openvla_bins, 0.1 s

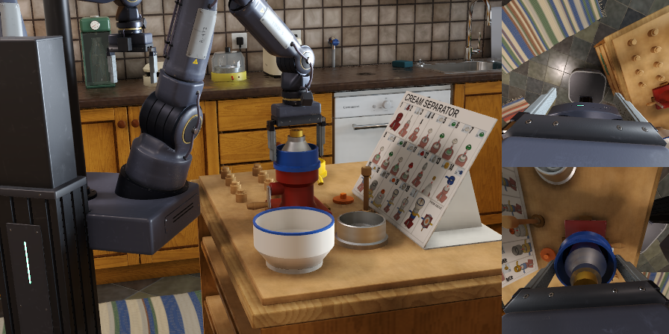R 110 -34 1592, 3 97 26, -95 11 -29, 110. L -320 -242 1810, 3 97 26, 95 5 -31, 110. Base. Camera 1328, -4 -97 -26

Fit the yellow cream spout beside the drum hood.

128 122 126 128 128 128 255 128 128 128 128 128 128 255 128 128 128
